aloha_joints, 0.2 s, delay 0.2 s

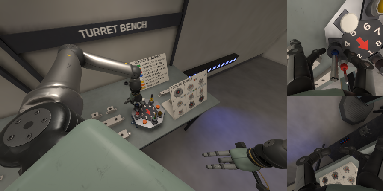R joints 111 59 -124 133 -69 0 39, 372 -263 202, -3 5 -100, -51 86 6, 18, tips 0 -19 129, 23 102 129, 0 17 131, -23 102 129. L joints 93 57 -116 111 -68 -7 -120, 453 319 122, 0 2 -100, 15 -99 -2, 49, tips 0 34 145, 23 -93 137, 0 -33 146, -23 -97 134. Torso joints 855. Base. Head 32 50. Camera 120 41 757, 54 34 -77, 54 -84 0
[1.620, 0.994, -2.029, 1.929, -1.180, -0.129, -2.089, 0.39, 0.000, 0.034, 0.145, 0.023, -0.093, 0.137, 0.000, -0.033, 0.146, -0.023, -0.097, 0.134, 1.935, 1.037, -2.161, 2.326, -1.206, -0.007, 0.689, 0.15, 0.000, -0.019, 0.129, 0.023, 0.102, 0.129, 0.000, 0.017, 0.131, -0.023, 0.102, 0.129, 0.855, 0.000, 0.000, 0.000, 0.566, 0.872]

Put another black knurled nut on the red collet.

[1.747, 1.023, -2.016, 2.000, -1.276, -0.049, -2.045, 0.44, 0.000, 0.038, 0.145, 0.023, -0.103, 0.129, 0.000, -0.036, 0.146, -0.023, -0.102, 0.130, 1.923, 1.037, -2.159, 2.323, -1.203, -0.016, 0.686, 0.14, 0.000, -0.019, 0.129, 0.023, 0.102, 0.129, 0.000, 0.017, 0.131, -0.023, 0.103, 0.129, 0.858, 0.000, 0.000, 0.000, 0.566, 0.872]
